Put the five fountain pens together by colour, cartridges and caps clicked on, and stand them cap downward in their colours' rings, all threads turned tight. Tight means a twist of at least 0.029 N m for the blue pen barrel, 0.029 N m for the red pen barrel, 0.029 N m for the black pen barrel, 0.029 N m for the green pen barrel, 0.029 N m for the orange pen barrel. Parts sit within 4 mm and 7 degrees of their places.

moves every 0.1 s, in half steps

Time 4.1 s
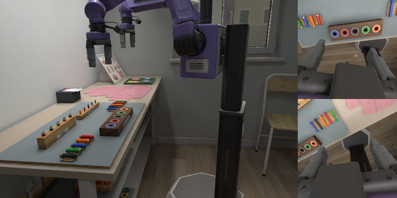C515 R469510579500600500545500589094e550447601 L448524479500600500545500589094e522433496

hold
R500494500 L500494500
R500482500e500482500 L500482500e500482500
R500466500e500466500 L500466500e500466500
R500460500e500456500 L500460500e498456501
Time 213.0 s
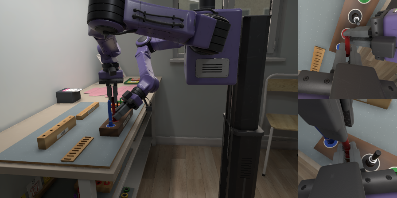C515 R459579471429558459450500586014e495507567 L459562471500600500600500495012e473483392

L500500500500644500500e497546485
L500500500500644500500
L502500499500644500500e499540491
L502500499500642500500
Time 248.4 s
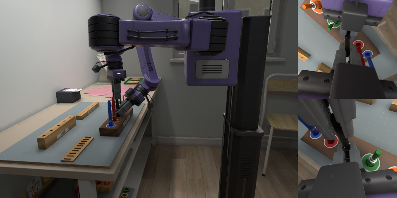C515 R462579484429558459450500587014e492470538 L462562485500600500537500407011e470495402

L500500500500632500500
L501500502500634500500e502542496
L498500501503634501500
L501500502502634499500e504546499
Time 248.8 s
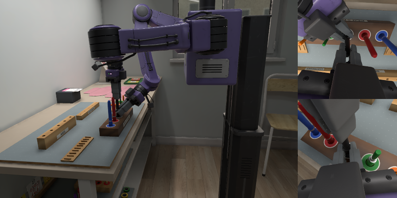C515 R462579485429557459450500587014e491470538 L462562485500600500462500407011e470502401

L500500500502632499500
L501500502501632502500
L501500502503634501500e506540498
L499500503502634499500
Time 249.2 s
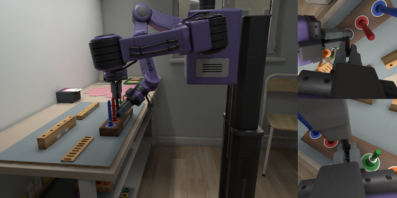C515 R462579485429557459450500587014e491470538 L462562485500600500409500459011e471507401

L499500503502634499500e508546502
L498500501500634500500
L501500502503624501500e509540503
L501500502501586502500
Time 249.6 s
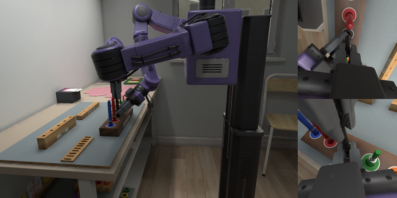C515 R461579485429557459450500587014e491470538 L462562485500600500406500534011e472514402

hold
L501500502500514500500
hold
hold
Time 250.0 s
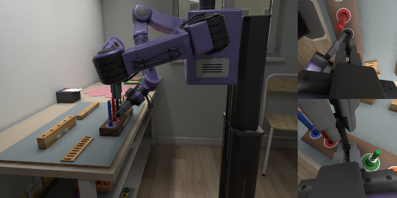C515 R462579485429557459450500587014e491470538 L462562485500600500414500552011e472516402

L501500502501500502510
hold
hold
hold
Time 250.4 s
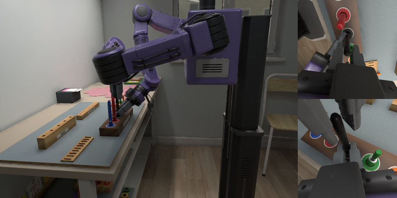C515 R462579484429557459450500586014e491470538 L462562485500600500414500552021e473516402

hold
L500500500502472499500
L500500500502428499500e496484498
L499500498499388498500
L500500500499366498500e492464498
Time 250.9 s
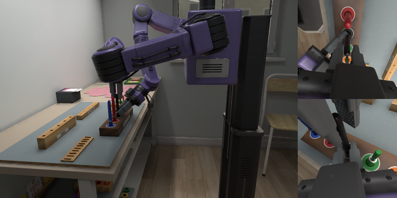C515 R462579484429557459450500586014e491470538 L462562485500600500403500523021e472514402

L499500498499360498500
L500500500500358500500e493462497
L500500500500358500500e494464499
L502500499500360500500
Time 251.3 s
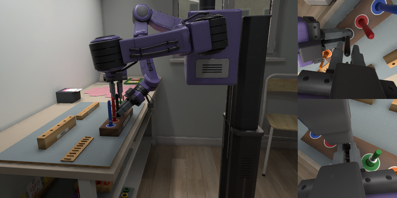C515 R462579484429557459450500586014e491470538 L462562485500600500416500446021e471507401

L500498500500360500500e496462498
L500498500500360500500
L500500500500358500500e497462507
L500500500500358500500
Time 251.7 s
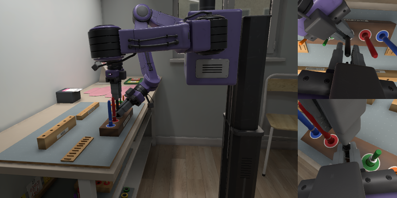C515 R462579484429557459450500586014e491470538 L462562485500600500482500402021e470500401

Re498500497 L500500500499360498500e499464506
L500500500499360498500
L500500500499360498500e500464507
L500498500500358500500
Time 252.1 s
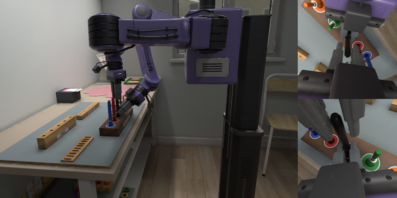C515 R462579484429557459450500586014e491470537 L462562485500600500559500419021e470493402

L500498500500360500500e503458508
L502498499500360500500e503458512
L500500500500360500500
L500500500499358498500e505460511
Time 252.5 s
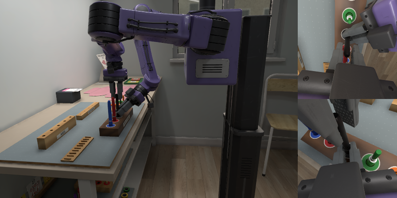C515 R462579484429557459450500586014e491470538 L462562485500600500599500486021e470486404

L500500500499358498500
L500500500499360498500e507458514
L499500498500388500500
L499500498500432500500
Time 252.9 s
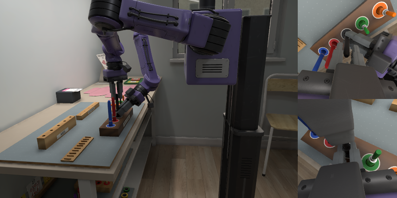C515 R462579484429557459450500586014e491470538 L462562485500600500579500561021e472479406

L502500499500472500500
L502498499500492500485
hold
L500500500
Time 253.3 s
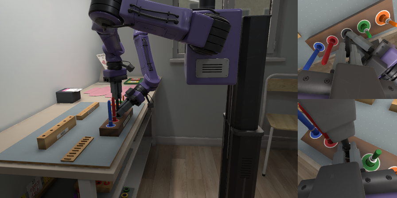C515 R462579484429557459450500586014e491470538 L462562485500600500571500571012e472477407

hold
L500500500500502500500
L500500500500530500500e497514495
L500500500500572500500
L500500500500612500500e492544484
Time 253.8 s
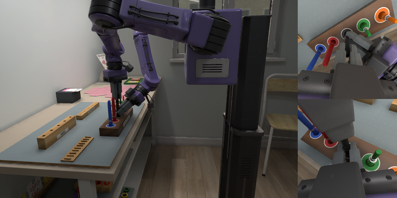C515 R462579484429557459450500586014e491470538 L462562485500600500580500560012e472479406

L500500500500634500500
L500500500500640500500e493550486
L500500500500640500500
L500500500501640502500e496546486
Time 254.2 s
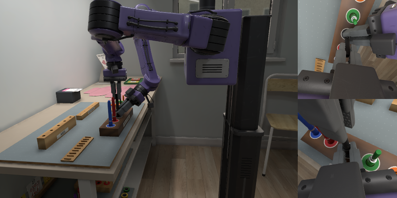C515 R462579484429557459450500586014e491470538 L462562485501600500599499486012e470487404

L500500500501640502500
L500500500501642502500e498546489
L500500500500642500500
L500500500500642500500e498546494
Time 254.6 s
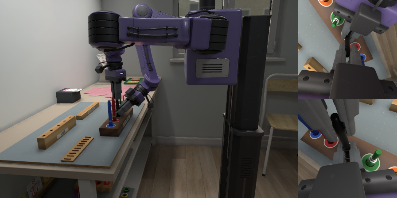C515 R462579484429557459450500586014e491470538 L462562485500600500558500419012e470493402

L498500501502640499500
L498500501502640499500e502544492
L500500500503640501500e503542493
L501500502503640501500e504544495
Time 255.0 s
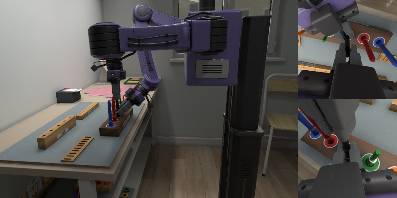C515 R461579485429558459450500587014e492470538 L462562485501600500482500402012e470500402

L501500502503642501500
L501500502500642500500e504540499
L499500503501642502500
L499500503503640501500e507546500
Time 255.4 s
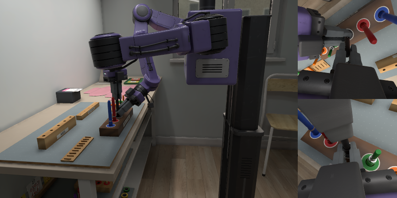C515 R462579485429557459450500587014e491470538 L462562485500600499416500446012e471507402

L499500503502640499500
L500500500502640499500e510546501
L500500500502640499500
L501500502502612499500e509540503
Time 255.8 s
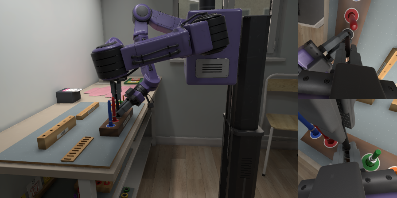C515 R462579484429557459450501586014e491470538 L462562485500600500403500523012e472514402

L501500502500570500500
hold
hold
hold
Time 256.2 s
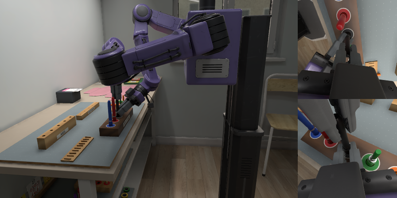C515 R462579484429557459450500586014e491470538 L462562485500600499414501552012e473516402

L501500502503500501510
hold
L500500500
L500500500500472500500
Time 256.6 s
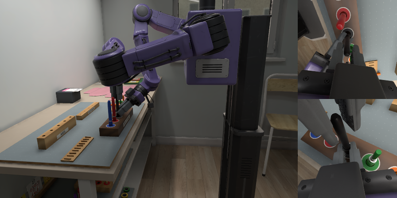C515 R462579484429557459450500586014e491470537 L462562485500600501414500552022e473517402

L500500500500428500500
L500500500499388498500e492468498
L499500498500368500500
L499500498500364500500e493466497
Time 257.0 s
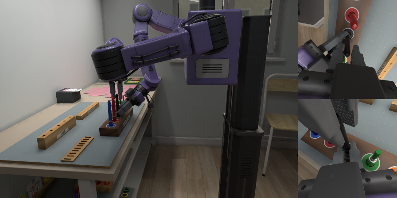C515 R462579484429557459450500586014e491470538 L462562485500600500400500504022e472512402

L499500498500362500500
L500498500500362500500e494464499
L500498500500362500500
L500498500500362500500e496466498
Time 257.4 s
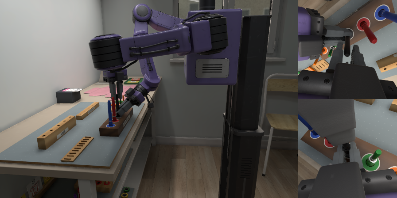C515 R462579484429557459450500586014e491470538 L462562485500600500427500432022e471506401

L500500500499362498500
L500500500499360498500e497464499
L500500500500360500500
L500500500500362500500e499466503
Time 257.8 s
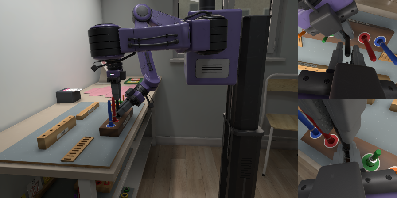C515 R462579484429557459450500586014e491470538 L462562485500600500498500400022e470499402

L500500500500362500500
L500500500500362500500e500460507
L500500500500362500500e501456509
L500498500500362500500e502462506
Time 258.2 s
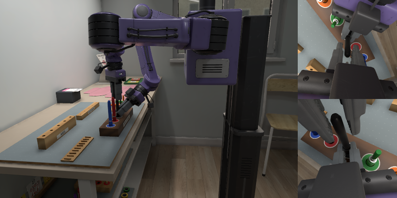C515 R462579484429557459450500586014e491470538 L462562485500600500570500429022e470492402

L502498499500362500500
L502498499500362500500e503462508
L500500500500362500500
L500500500502362499500
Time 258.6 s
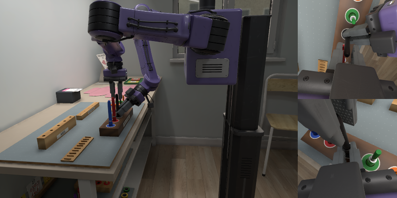C515 R462579484429557459450500586014e491470538 L462562485500600500600500500022e470486404

L500500500502360499500e507454514
L500500500499362498500
L500500500499362498500e509458518
L500500500499390498500
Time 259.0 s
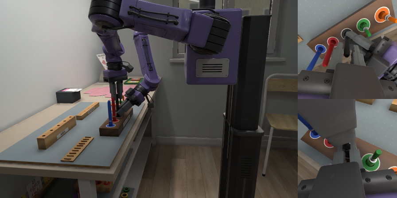C515 R462579484429557459450500586014e491470537 L462562485500600500570500572022e472478407

L500500500500432500500
hold
L500498500500494500485
hold
